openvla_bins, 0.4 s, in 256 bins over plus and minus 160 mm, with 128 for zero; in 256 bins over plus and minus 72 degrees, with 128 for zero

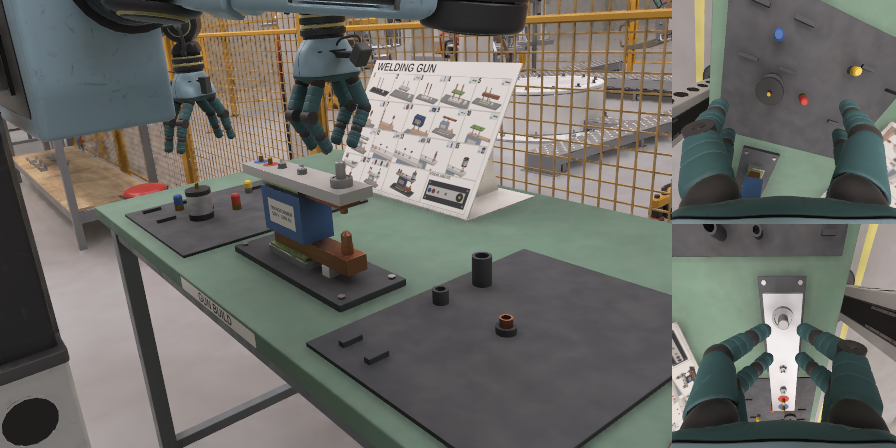R -6 -117 834, 8 94 32, -81 25 -53, 26, tips 19 -21 131, 19 21 131, -19 21 131, -19 -20 131. L -272 -171 1223, 9 94 34, 59 -32 74, 112, tips 19 66 131, 19 -66 131, -19 -66 131, -19 66 131. Base. Camera 381, -9 -94 -33

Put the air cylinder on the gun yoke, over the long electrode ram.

180 150 81 128 128 128 62 128 127 128 128 129 128 128 129 128 128 127 128 119 168 130 125 93 116 191 128 116 127 128 140 128 128 140 128 128 117 128 128 128 128
